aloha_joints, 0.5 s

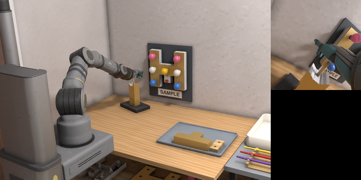R joints -35 60 -31 68 6 -5 39, 730 186 140, 46 19 -87, 89 -14 44, 0, tips 54 80 67, 19 67 88, 4 71 93. Torso joints 536. Base. Camera -860 -980 759, 76 56 -32, 58 -81 -5
[-0.615, 1.043, -0.537, 1.190, 0.110, -0.092, 0.675, 0.00, 0.054, 0.080, 0.067, 0.019, 0.067, 0.088, 0.004, 0.071, 0.093, 0.536, 0.000, 0.000, 0.000]

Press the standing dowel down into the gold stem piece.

[-0.632, 1.085, -0.563, 1.195, 0.139, -0.143, 0.687, 0.00, 0.054, 0.081, 0.066, 0.020, 0.067, 0.088, 0.004, 0.071, 0.093, 0.536, 0.000, 0.000, 0.000]
